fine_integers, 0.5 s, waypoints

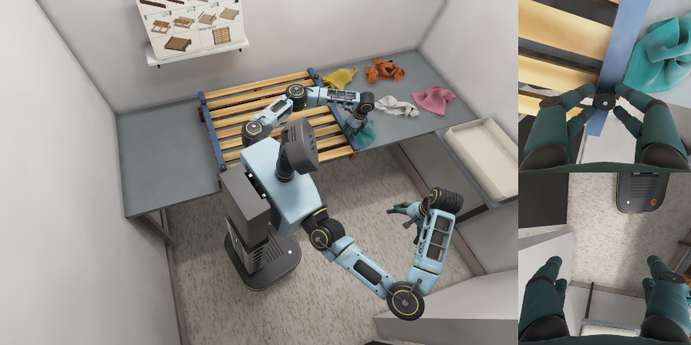R 362 -350 315, 0 0 -100, 0 100 0, 112, tips 19 -66 131, 19 66 131, -19 66 131, -19 -66 131. L 578 130 154, 0 0 -100, 100 3 0, 26, tips 19 21 131, 19 -21 131, -19 -22 132, -19 21 131. Base. Camera -258 -314 1245, 26 39 -88, 85 -52 2
36194,-35035,31526,1,31374,40,11170,1858,-6586,13115,1857,6572,13120,-1857,6572,13121,-1857,-6570,13121,57829,12984,15413,21915,22497,25,2626,1854,2134,13102,1857,-2112,13109,-1857,-2151,13157,-1857,2068,13117,0,0,0

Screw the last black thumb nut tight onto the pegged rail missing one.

36205,-35046,31508,1,31427,2,11170,1858,-6583,13117,1857,6567,13122,-1857,6567,13122,-1857,-6567,13123,56992,13081,21530,21898,22543,33,2618,1885,2138,13163,1857,-2124,13103,-1857,-2095,13163,-1857,2057,13141,-12,-13,-7
